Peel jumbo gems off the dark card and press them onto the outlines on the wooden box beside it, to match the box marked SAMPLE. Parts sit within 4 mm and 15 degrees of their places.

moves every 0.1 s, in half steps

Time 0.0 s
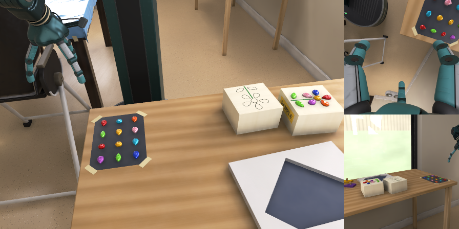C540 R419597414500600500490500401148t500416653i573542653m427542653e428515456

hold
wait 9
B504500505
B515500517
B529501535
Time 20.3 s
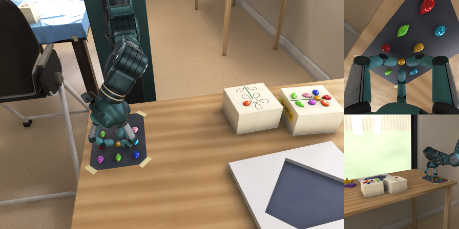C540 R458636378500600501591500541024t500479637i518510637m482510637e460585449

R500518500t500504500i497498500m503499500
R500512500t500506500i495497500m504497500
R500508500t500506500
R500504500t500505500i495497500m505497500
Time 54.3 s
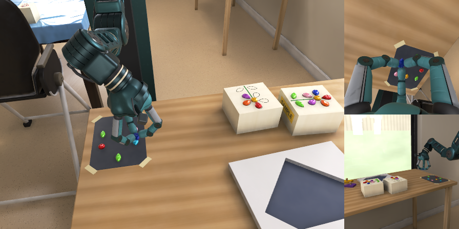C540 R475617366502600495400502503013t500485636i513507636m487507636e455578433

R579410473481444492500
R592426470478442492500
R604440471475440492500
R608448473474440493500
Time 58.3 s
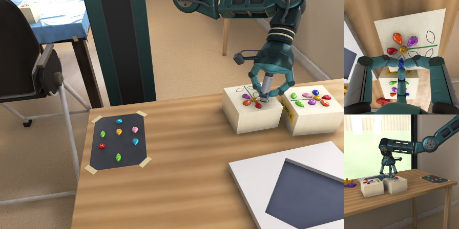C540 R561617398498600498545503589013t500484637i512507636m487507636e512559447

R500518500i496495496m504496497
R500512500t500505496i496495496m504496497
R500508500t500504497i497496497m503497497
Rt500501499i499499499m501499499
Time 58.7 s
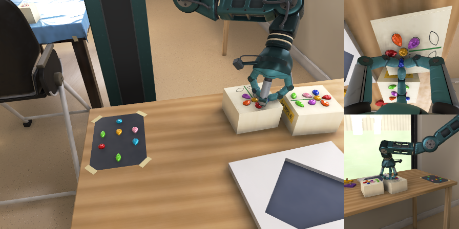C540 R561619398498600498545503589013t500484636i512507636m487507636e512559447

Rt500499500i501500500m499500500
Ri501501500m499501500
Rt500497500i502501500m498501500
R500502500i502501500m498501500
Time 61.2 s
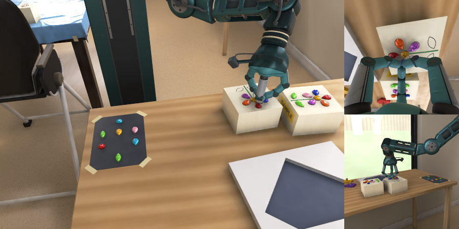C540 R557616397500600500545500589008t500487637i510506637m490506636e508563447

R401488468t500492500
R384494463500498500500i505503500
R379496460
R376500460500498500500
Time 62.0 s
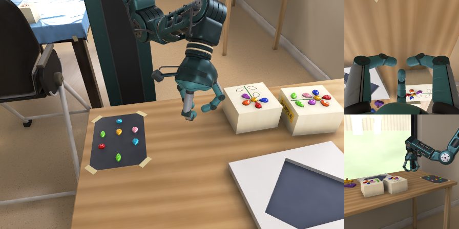C540 R512615383501600500542500591025t500479637i518511637m482510637e478581447

R376510460500498500500
R376514460
R378516459498498501500
R379524460498498501500
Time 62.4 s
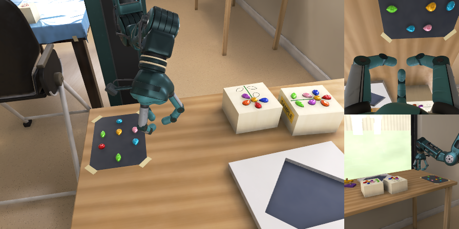C540 R483617373501600500541500591025t500479637i518511637m482510637e467584446

R383532462
R398542468500498500500
R417548475
R449548485498498501500
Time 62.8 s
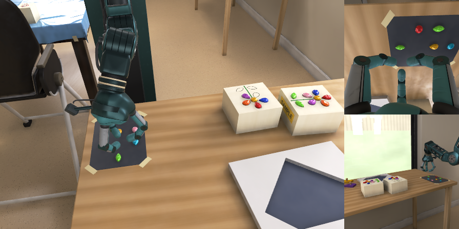C540 R462625367501600501540499592025t500479637i518511637m482510637e459584446

R476540494
R495522497
hold
hold
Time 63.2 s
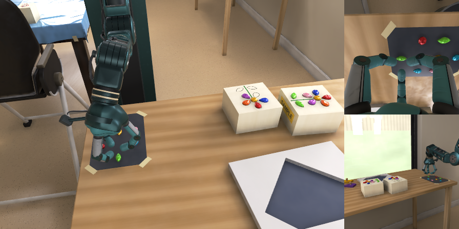C540 R459631366500600500539500592025t500479637i518511637m482510637e457585446

hold
R500510500500498500500
R500520500
R501528502500498500500
R500528500500498500500
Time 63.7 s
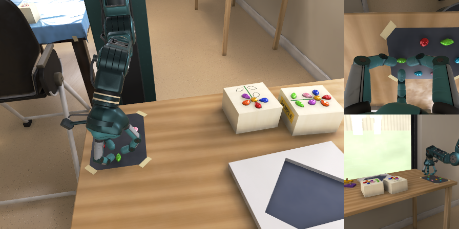C540 R459634366500600500538500592025t500479637i518511637m482510637e457585447

R500524500
R500518500t500503500i497498500m503498500
R500512500t500506500i495497500m505497500
R500508500
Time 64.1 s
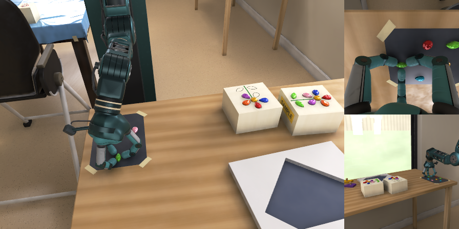C540 R459638366500600500537500593020t500482637i516509637m484509637e457585447

R500504500t500504500i495497500m505497500
Rt500504500i495497500m505497500
Rt500499500i499500500m501500500
Rt500501498i497498497m503498497
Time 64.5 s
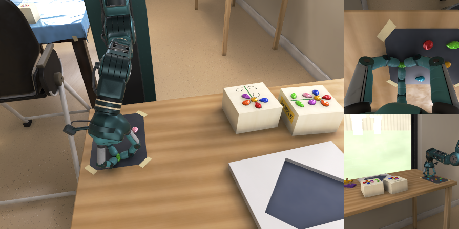C540 R459638365500600500537500593013t500485637i513508638m487508638e457585447

Rt500503496i494497495m506497495
hold
Rt500503498
R500500500
R500498500
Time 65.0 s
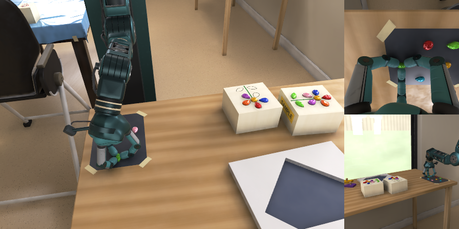C540 R459638366500600500537500593014t500485636i513508636m487508636e457585447

R500494500
R500488500
R500470500
R500446500
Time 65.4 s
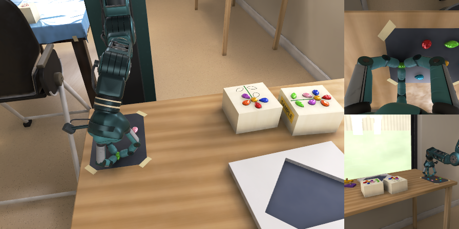C540 R459636366500600500537500593014t500485636i513508636m487508636e457585447

R502414499
R507394499498508501500
R525388502496532501500
R546394506492556499500
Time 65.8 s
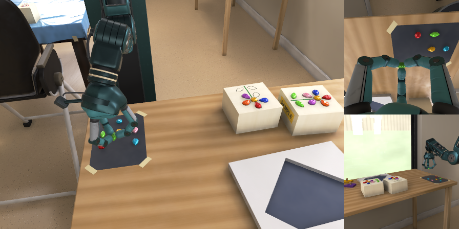C540 R461616366500600498545502589014t500485636i513508636m487508636e459583443

R564410499485576497500
R575428487478586495500
R581442472472588492500
R584452457467584486500
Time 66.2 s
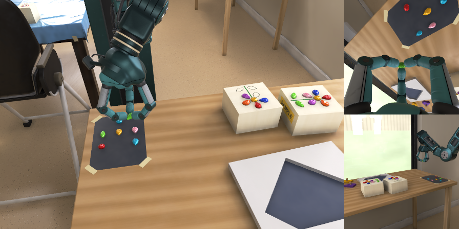C540 R475600363499599483586510550014t500485636i513508636m487508636e470577435

R586462447462576477500
R588472443461568465500
R592482445463560452500
R597490451467554441500
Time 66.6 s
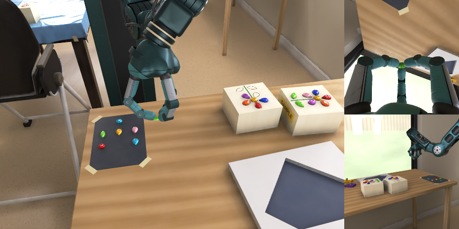C540 R493594351506590457600494501014t500485636i513508636m487508636e480570429

R600494461474552434500
R599494472481552427500
R598494487492552424500
R595496499503554422500
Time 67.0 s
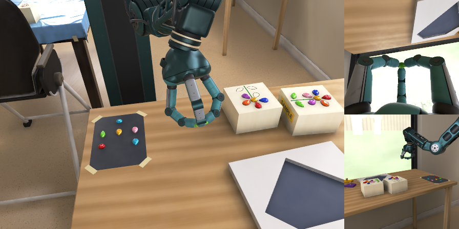C540 R514592345526575439580447470014t500485636i513508636m487508636e483567427

R588496513514556423500
R583498525526558424500
R576500541538560430500
R567500553547560435500
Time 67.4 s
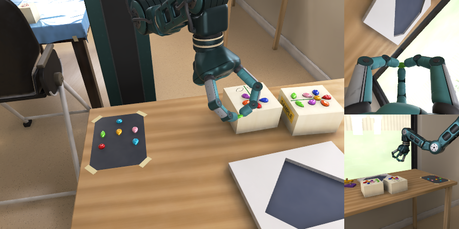C540 R532592349537568437526427436014t500485636i513508636m487508636e485566427

R560502567556558446500
R551504577563556453500
R541502588569554464500
R531504597571552473500
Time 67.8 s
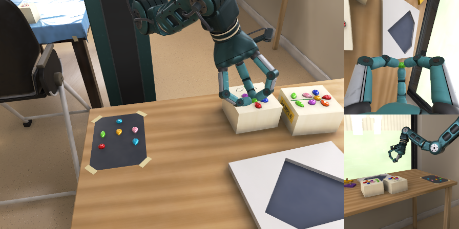C540 R543593365537580453474460412014t500485636i513508636m487508636e485567428

R520504603570552484500
R510508606569554495500
R503516607562560506500
R496524605554568515500
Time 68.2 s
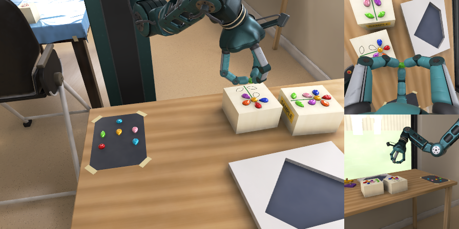C540 R545595387528594481438503421014t500485636i513508636m487508636e485571433

R498534601545576523500
R501542592534580526500
R510552575523578522500
R514556558515568518500
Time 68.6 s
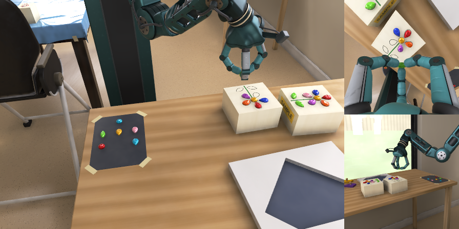C540 R545603406506600497406505467014t500485636i513508636m487508636e485578445

R511550535507546512500
R505540519502524506500
R501524507501510502500
hold
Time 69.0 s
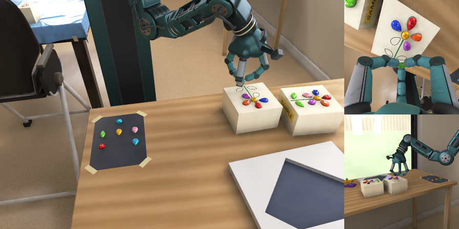C540 R547611412500600499401500488014t500485636i513508636m487508636e485580451

hold
R497510500
R497522500
R497530500
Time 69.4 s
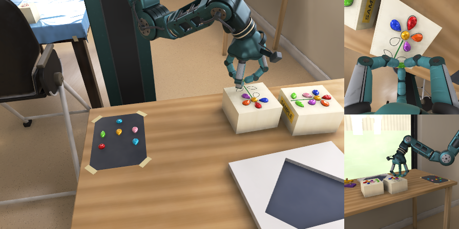C540 R546614412500600500401500489014t500485636i513508636m487508636e484581451

R498528501
R498524501
R500518500
R500514500
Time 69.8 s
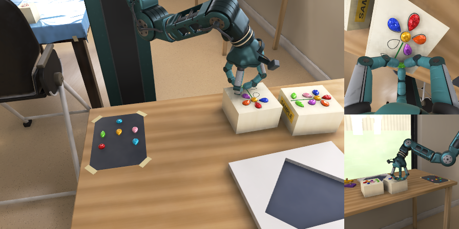C540 R546619412500600500401500489014t500485636i513508636m487508636e482582452

R500510500i496497497m504498498
Rt500501499i499499499m501499499
Rt500499500i501500500m499500500
Rt500498500i501501500m499501500
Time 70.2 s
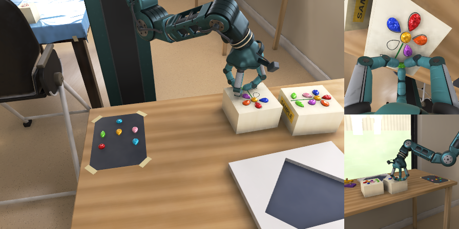C540 R546620412500600500401500489014t500485636i513508636m487508636e482582453

Rt500497500i502501500m498501500
Rt500498500
Ri502501501m498501501
R500500500i502501501
R500496500i502501501
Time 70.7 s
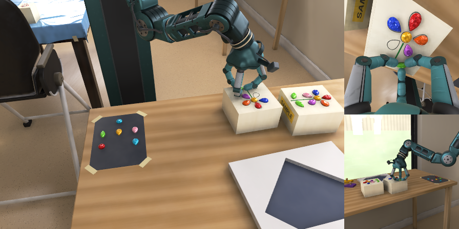C540 R546620412500600500401500489017t500483636i514508636m485508636e482582453

R500492500i502501501
R500486500t500502501i498499501m502499501
R498488501t500505501i496498500m504498500
R497492503i495497500m505497500
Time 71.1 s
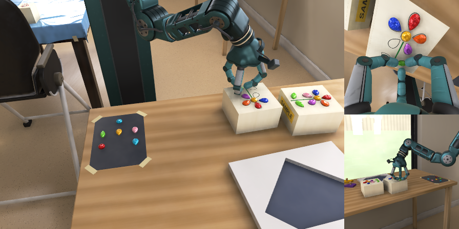C540 R546618412500600500401500489015t500484637i514508637m486508637e482582452

Rt500505500i495497500m505497500
R498500501t500500499i498499499m501499499
R500504500t500503498i496498497m504498497
R500506500t500500499i499499499m501499499
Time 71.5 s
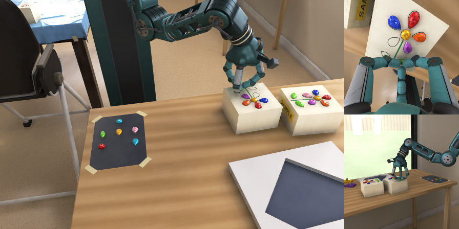C540 R546618412500600500401500489007t500488636i510506636m490506636e482582453

R500510500t500502499i497498498m504498498
R500514500t500503499i495497498m505497498
hold
R500510500t500501500i498499499m503498499
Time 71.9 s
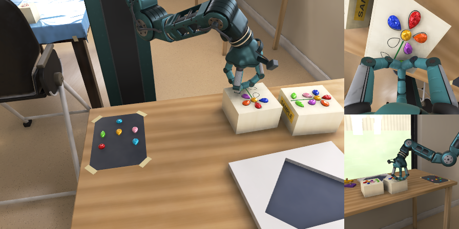C540 R546619412501600500401501489001t500491634i507504634m492505634e482582453

R500510500501500502500
hold
R500508500
R500500500
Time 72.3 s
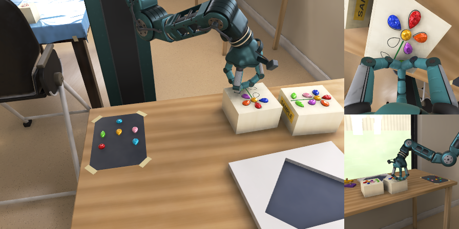C540 R546619412501600500401500489000t500491634i507504633m492504634e482582453

R497490500t500500501m502499499
R482482494500506500500t500497501i502501501m499501500
R460478489500512500500t500492502i507504502m493504501
R426484483500520500500t500489502i510506502m490506501
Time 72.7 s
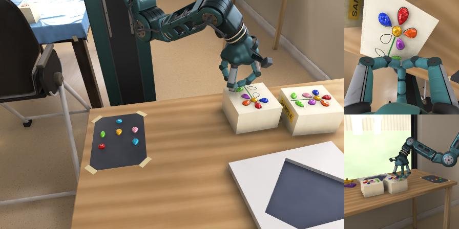C540 R542616411500600500400500493005t500488635i509505635m491505635e480583453

R403488477500528500500i509505502m491505502
R386494472501534502500
R379496470501536502500
R375500468501536502500
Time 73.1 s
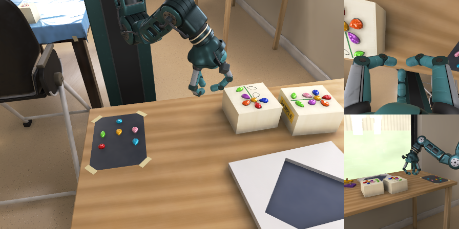C540 R517614405501600500402501518024t500479637i517510637m483510637e469587457

R376502470498536501500
R376502470498536501500
R376504470500536503500
R375506468500536503500
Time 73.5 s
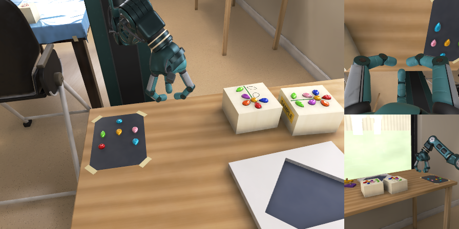C540 R491615399501600500410501543024t500479637i517510637m483510637e459589461

R375510468501534502500
R375514468501534502500
R376518470500536503500
R379524470500536503500
